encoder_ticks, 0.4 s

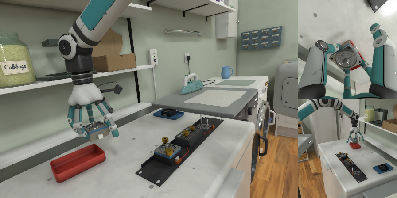R joints -50 57 66 0 58 -64, 499 520 112, 0 -1 -100, -40 92 -1, 61, tips 0 -39 146, 89 -29 145, 22 31 146, -22 31 146, -89 -29 145. Torso joints 772. Base. Camera -27 470 313, 94 -25 -24, -29 -95 -11
1480,2695,2794,2043,2707,1324,61,0,-39,146,89,-29,145,22,31,146,-22,31,146,-89,-29,145,772,0,0,2048

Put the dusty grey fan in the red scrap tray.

1442,2808,2610,2046,2772,1370,46,0,-22,140,89,-29,145,18,18,142,-18,18,142,-89,-29,145,772,0,0,2048
